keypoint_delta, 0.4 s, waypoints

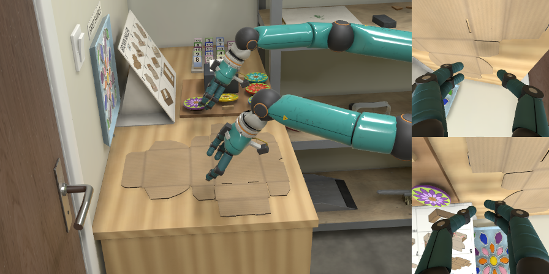R -33 711 1516, -56 83 -2, 1 -1 -100, 13, tips 0 -16 146, 12 15 146, -12 15 146. L -12 708 1146, -53 80 27, -16 22 -96, 60, tips 0 39 146, 12 -38 146, -12 -38 146. Base. Camera 801, -2 48 88, 100 4 0

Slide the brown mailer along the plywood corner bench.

R489562486499500500501500491i500500500m500500500 L504561472499500493497498502t500500500i500500500m500500500 B500500500
